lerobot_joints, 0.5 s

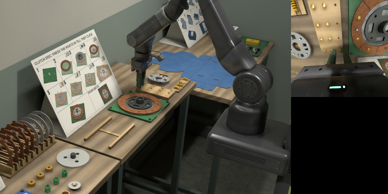R joints 7 47 87 0 46 -6, 557 -124 40, 0 0 -100, 2 100 0, 21. Torso joints 490. Base. Camera -200 1625 939, 34 -82 -45, -91 -42 7
{"j1.pos": 6.7, "j2.pos": 47.2, "j3.pos": 86.7, "j4.pos": -0.1, "j5.pos": 45.9, "j6.pos": -5.7, "grip.pos": 19, "t1.pos": 490.3, "forward.pos": 0.0, "left.pos": 0.0, "turn_left.pos": 0.0}

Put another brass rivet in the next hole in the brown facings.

{"j1.pos": 6.6, "j2.pos": 48.3, "j3.pos": 86.7, "j4.pos": -0.1, "j5.pos": 44.9, "j6.pos": -5.7, "grip.pos": 0, "t1.pos": 490.3, "forward.pos": 0.1, "left.pos": 0.0, "turn_left.pos": 0.0}
